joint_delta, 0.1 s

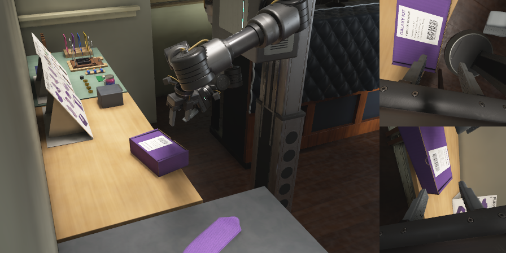R joints -12 19 -77 121 69 -23 -104, 308 -67 920, 87 22 -44, 43 11 90, 60. L joints 75 15 -103 121 -70 -27 115, 364 43 954, 6 -23 -97, -97 -24 0, 60. Torso joints 882. Base. Camera 832 1291 1650, -33 -81 -48, -92 38 -1

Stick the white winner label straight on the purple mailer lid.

R500500500499500501500500 L500499500498499502499500 B500500500
